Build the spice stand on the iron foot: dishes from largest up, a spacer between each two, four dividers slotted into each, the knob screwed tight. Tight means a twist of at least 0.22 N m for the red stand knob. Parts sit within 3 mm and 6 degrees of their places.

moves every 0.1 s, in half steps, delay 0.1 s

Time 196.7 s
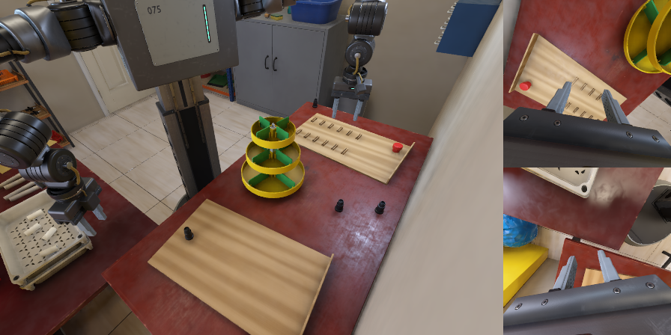C543 R393639347500600500510500599040e340541349 L578621437499600500404499528057e591527491

L600546519499468498500
L600546519500468500500
L597546518500468500500
L596548517499468498500
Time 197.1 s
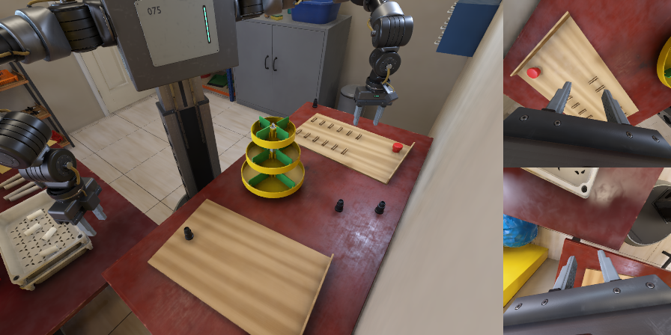C543 R393639347500600500510500599040e339541350 L599631442499600500400499504057e592533496

L599548517500468497500
L596548517500470497500
L595550515499470498500
L595552515499470498500
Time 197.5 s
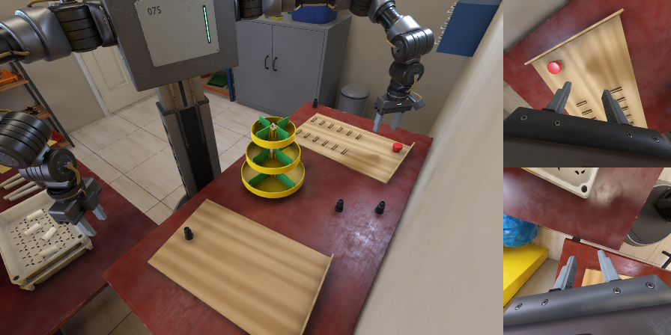C543 R393639347500600500510500599040e339541350 L620641447499600500402499481057e592541491

L581552513499474498500
L563548509499480498500
L537538503500488497500
L515528497500494497500
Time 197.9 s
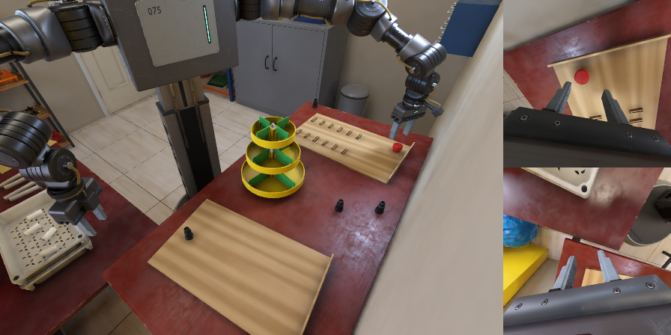C543 R393639347500600500510500599040e339541350 L638652451499600500408499462057e589553478

L504516495
hold
hold
hold
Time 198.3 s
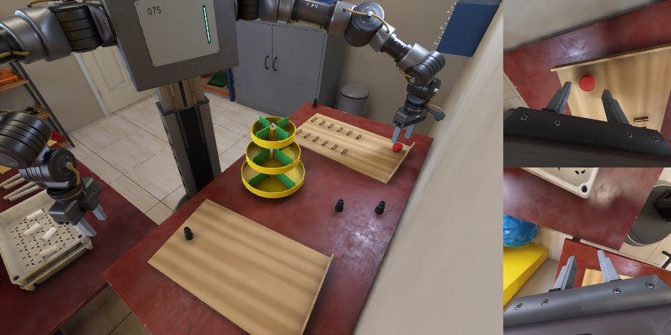C543 R393639347500600500510500599040e339541350 L640656451500600500409500459057e588558474

hold
hold
L500502500500508500500
L500506500500518500500
L500514500501526502500
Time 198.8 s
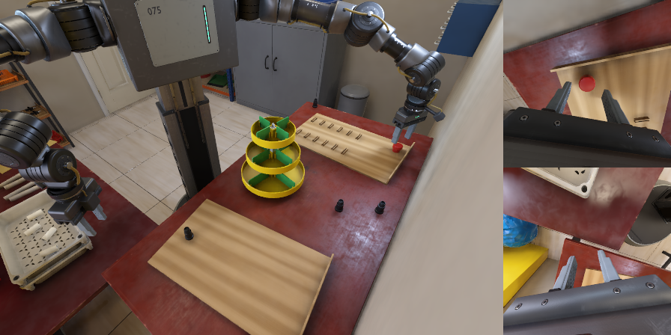C543 R393639347500600500510500599040e339541350 L640656451501600500408500462057e588558474

L500524500501530502500
L500534500500522500500
L501536502
L500532500
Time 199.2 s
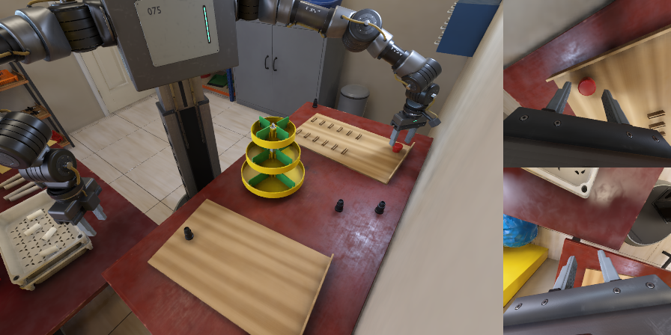C543 R393639347500600500510500599040e339541350 L640661451500600500402500479057e586563471

L500520500
L500510500
hold
hold
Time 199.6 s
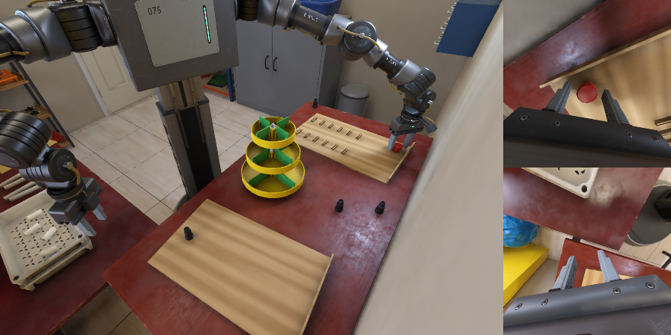C543 R393639347500600500510500599040e339541350 L640666451500600500402500480057e583568469

L500498500500500500460
L500500500500500500460
L500500500500500500460
L500500500500500500460
L500498500500500500460
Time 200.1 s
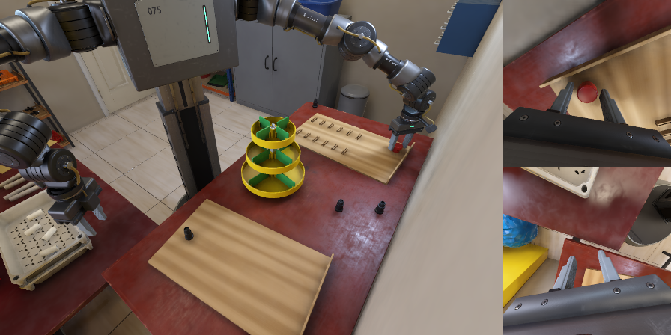C543 R393639347500600500510500599040e339541350 L640666451500600500402500480042e583569469

L500500500500500500490
L500500500500500500490
L500500500500500500490
hold
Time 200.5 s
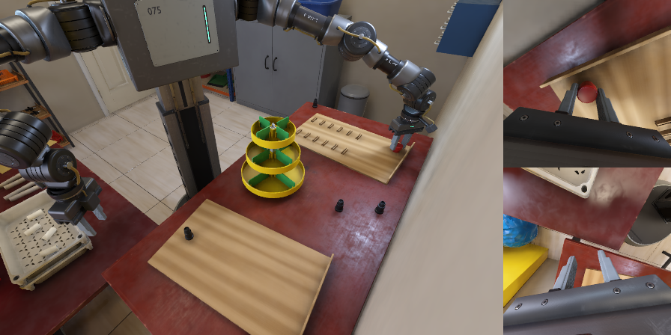C543 R393639347500600500510500599040e339541350 L641666451500600500402500480034e583569468

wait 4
L498486501
L496472501
L482456496
L461446491500504500500
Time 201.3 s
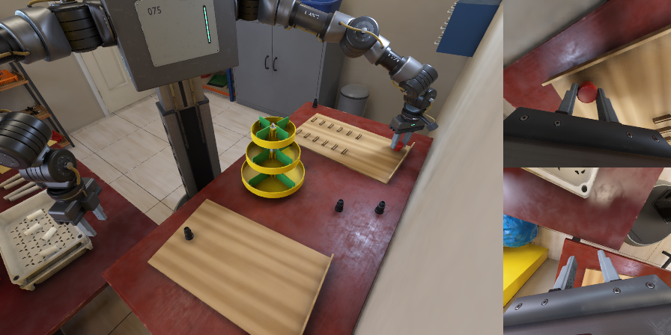C543 R393639347500600500510500599040e339541349 L640663451500600500402500480034e585565471

L438438483498508501500
L418440478500508503500
L410446474501508502500
L407450474501508502500
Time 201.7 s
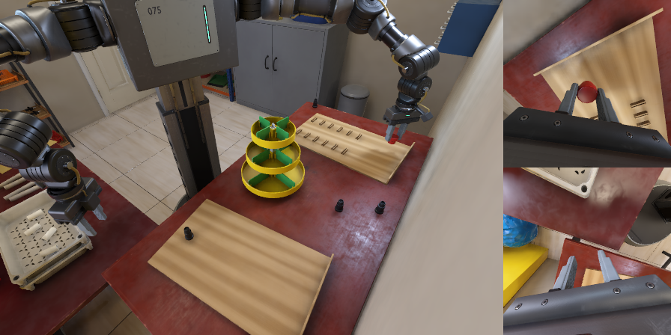C543 R393639347500600500510500599040e340541349 L628651447500600500401500484034e591549486

L408452475501508502500
L405452475501508502500
L406454477501508502500e501470504
L405454475500510503500e498472497
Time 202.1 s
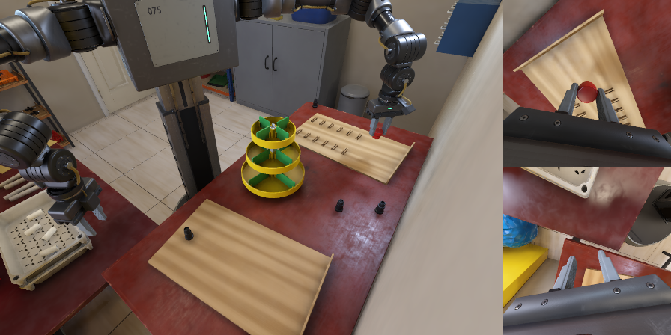C543 R393639347500600500510500599040e339541349 L608640441501600500400501490034e592542493

Re499498498 L405452475500510503500e499474488
L405454475501508502500
L404456473501508502500
L405458475502508503500e494470457
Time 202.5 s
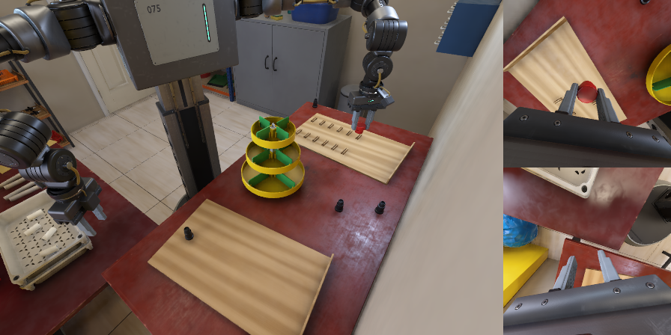C543 R393639347500600500510500599040e340541349 L588629435501600499400501497034e592536491

L405456475502508503500e490454448
L405456475501508502500e485450442
L402454474501508502500e481454437
L402454474501510502500e474444430
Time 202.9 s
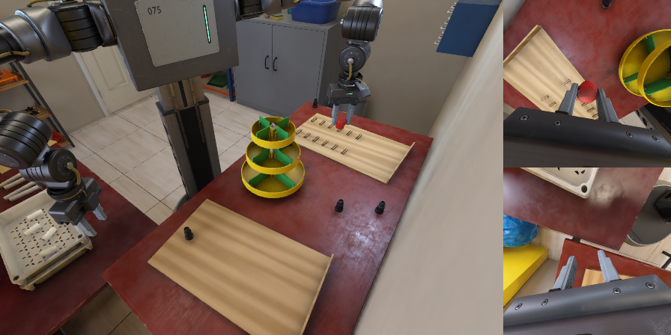C543 R393639347500600500510500599040e339541350 L568620430501600499400501504034e590528481

L404456476501510502500e470448428
L406458477501508502500e464456427
L405460475501508502500e460460425
L402462474501510502500e454462422
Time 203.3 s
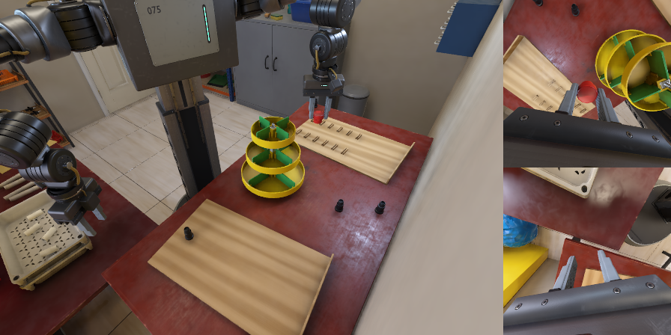C543 R393639347500600500510500599040e339541350 L547610424501600499401501511034e584517466

L400470478501510502500e448468422
L401478483501510502500
L409488487501510502500
L425500492501508502500
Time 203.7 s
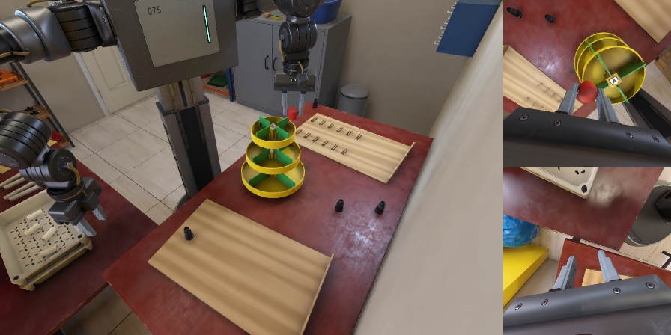C543 R393639347500600500510500599040e339541350 L526603419500600500402500518034e573510449

L450510496500506500500
L473512500
L490508500
hold
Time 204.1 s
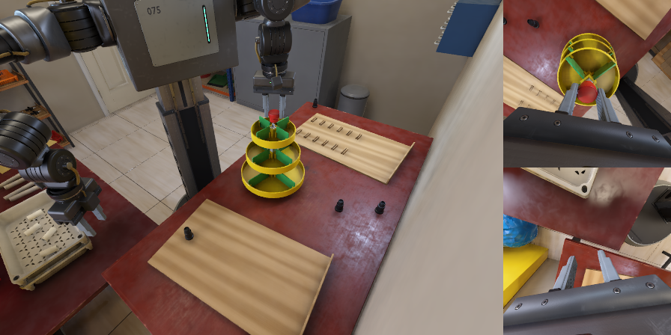C543 R393639347500600500510500599040e339541350 L514604418501600500403500523034e565510438

hold
hold
hold
L501506502
L501510502501500502500
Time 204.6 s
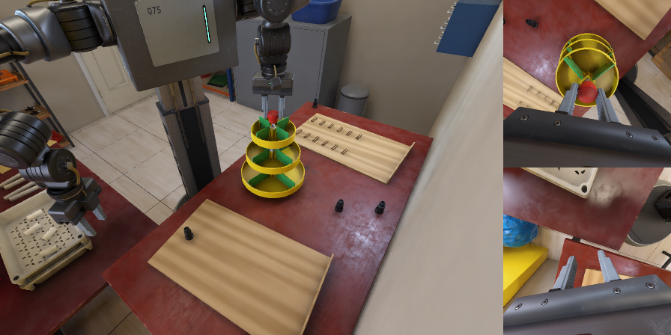C543 R393639347500600500510500599040e339541350 L514604418500600500403500522034e565510438

L501514502
L500514500
L500512500
L500510500
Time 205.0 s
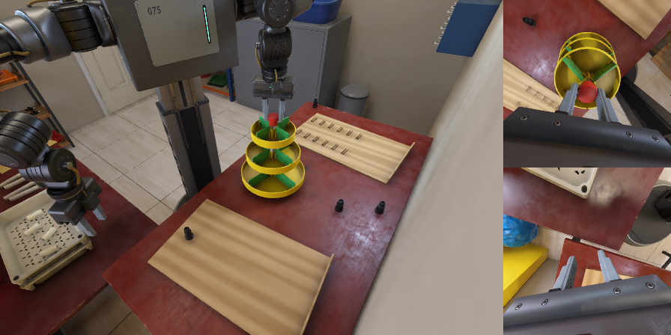C543 R393639347500600500510500599040e339541350 L514607418499600501403499522034e566513437

L500508500
hold
hold
hold
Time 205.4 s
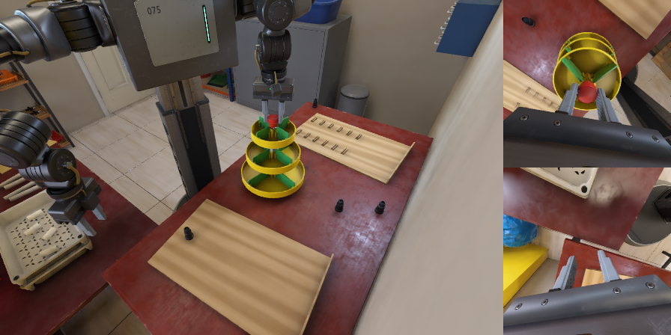C543 R393639347500600500510500599040e339541350 L514608418500600501403500523034e566514437

hold
L500504500500524500500
L500504500500550500500e499498498
L500504500500580500500
L500504500500600500500
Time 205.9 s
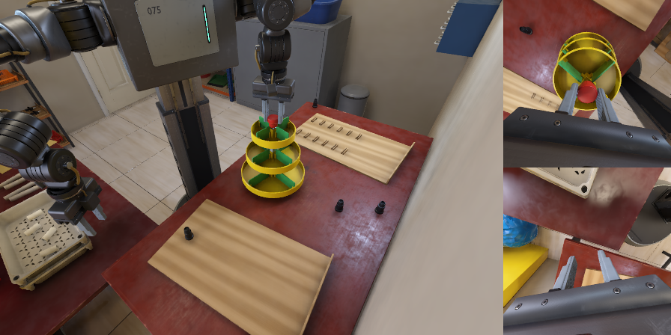C543 R393639347500600500510500599040e339541350 L514608418500600501408500540034e565514437

L500504500500612500500e498504497
L500504500500614500500
L500504500500614500500
L500504500498612501500e501502502
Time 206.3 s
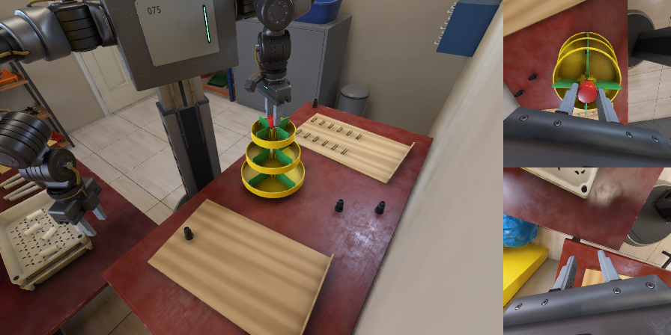C543 R393639347500600500510500599040e339541350 L514608418500600501464499593034e565514437

L500504500498612501500
L500504500499614498500
L500504500499614498500
L500504500498614501500e501502502
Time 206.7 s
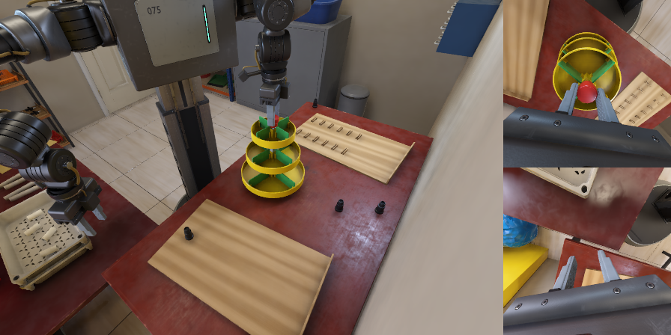C543 R393639347500600500510500599040e339541350 L514608418500600500545500589034e565514437

L500504500498614501500
L500504500498614501500
L500504500500614500500
L500504500500614500500
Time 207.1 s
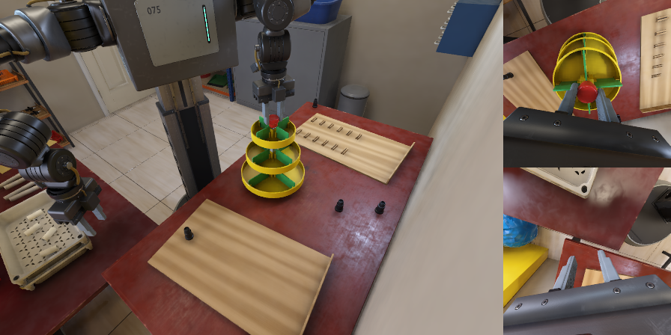C543 R393639347500600500510500599040e339541350 L514608418500600500597500526034e566515437

L500504500498612501500e505502504
L500504500498614501500
L500504500500614500500
L500504500500612500500
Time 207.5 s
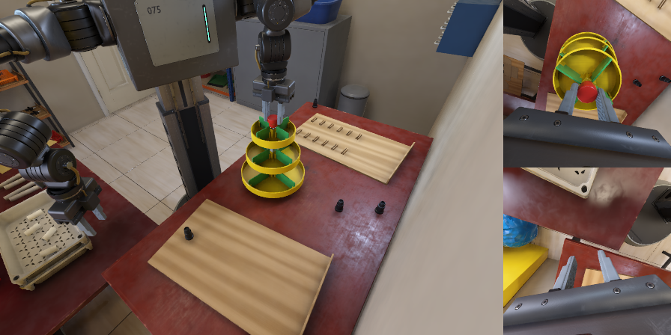C543 R393639347500600500510500599040e339541350 L514608418500600500583500444034e566515437

L500504500500612500500e499504498
L500504500500614500500
L500504500500614500500
L500504500500612500500e499502498
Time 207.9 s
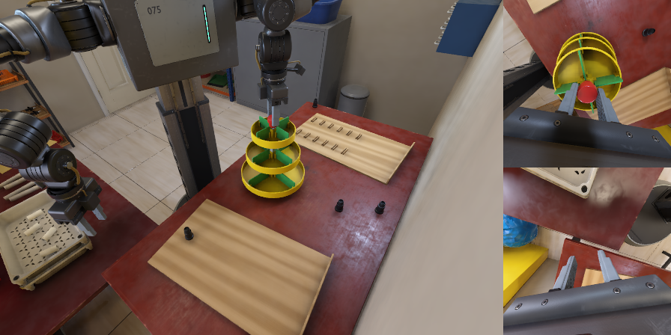C543 R393639347500600500510500599040e339541350 L514608418499600500513500401034e567516437

L500504500500614500500
L500504500500608500500
L500504500498590501500
L500504500498564501514e501498502
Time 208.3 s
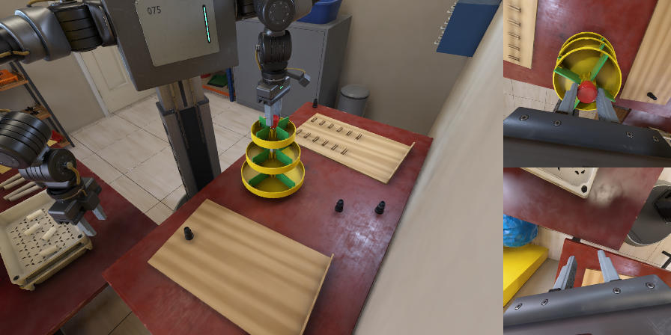C543 R393639347500600500510500599040e339541350 L514608418499600501436500423034e567516437

L500504500500536500511
hold
hold
L500502500498496501500
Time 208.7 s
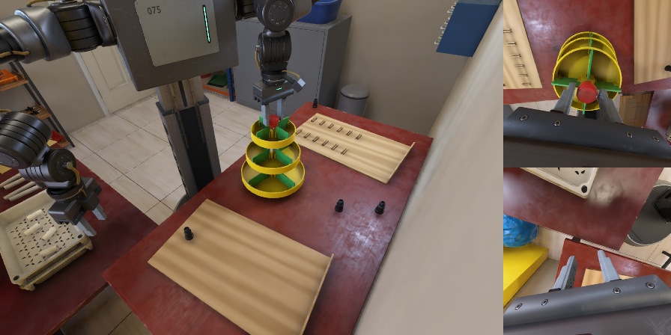C543 R393639347500600500510500599040e339541350 L514609418500600501416500446045e566516437

L501500502498476501500
L501498502500452500500
L500496500500424500500
L500498500500400500500
